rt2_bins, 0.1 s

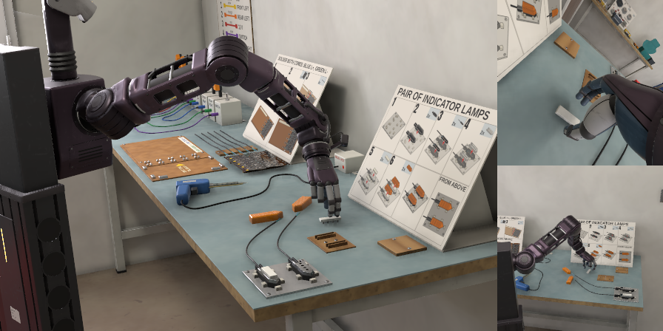R 369 -551 37, -1 -1 -100, -55 -84 1, 45, tips 12 11 105, 20 71 106, 5 67 106, -8 34 55, -18 33 50. Base. Camera -879 -1715 615, 63 73 -26, 74 -67 -7

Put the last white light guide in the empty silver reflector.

0 127 128 126 128 128 128 165 128 129 128 128 124 128 128 131 128 128 128 128 128 128 128 128 128 128
